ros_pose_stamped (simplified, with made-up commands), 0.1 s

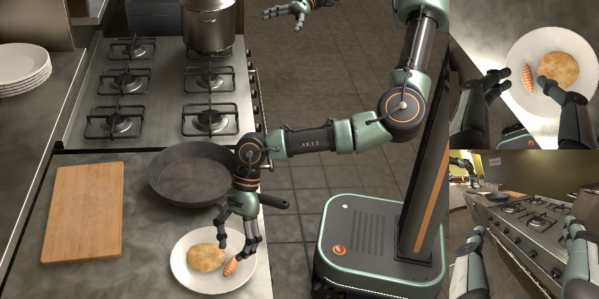R 487 -350 155, 46 88 -13, 89 -45 10, 126, tips 0 -75 146, 12 74 147, -12 74 147. L 398 688 70, 7 44 -90, 89 -43 -15, 42, tips 0 30 146, 12 -29 147, -12 -29 147. Camera 194 1445 974, 22 -75 -62, -96 -27 -1
right_pose: {position: {x: 0.4865, y: -0.3501, z: 0.1548}, orientation: {x: -0.622, y: -0.421, z: -0.581, w: 0.315}}
right_gripper: {position: 0.1261}
right_thumb: {thumb_x: 0.0000, thumb_y: -0.0749, thumb_z: 0.1456}
right_index: {index_x: 0.0115, index_y: 0.0736, index_z: 0.1467}
right_middle: {middle_x: -0.0115, middle_y: 0.0736, middle_z: 0.1467}
left_pose: {position: {x: 0.3980, y: 0.6880, z: 0.0705}, orientation: {x: -0.834, y: -0.503, z: -0.146, w: 0.175}}
left_gripper: {position: 0.0420}
left_thumb: {thumb_x: 0.0000, thumb_y: 0.0302, thumb_z: 0.1456}
left_index: {index_x: 0.0115, index_y: -0.0290, index_z: 0.1466}
left_middle: {middle_x: -0.0115, middle_y: -0.0287, middle_z: 0.1466}

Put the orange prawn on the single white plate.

right_pose: {position: {x: 0.4863, y: -0.3502, z: 0.1548}, orientation: {x: -0.622, y: -0.421, z: -0.581, w: 0.314}}
left_pose: {position: {x: 0.3837, y: 0.6699, z: 0.1102}, orientation: {x: -0.834, y: -0.503, z: -0.144, w: 0.174}}
left_gripper: {position: 0.0599}
left_thumb: {thumb_x: 0.0000, thumb_y: 0.0392, thumb_z: 0.1455}
left_index: {index_x: 0.0115, index_y: -0.0380, index_z: 0.1466}
left_middle: {middle_x: -0.0115, middle_y: -0.0378, middle_z: 0.1467}
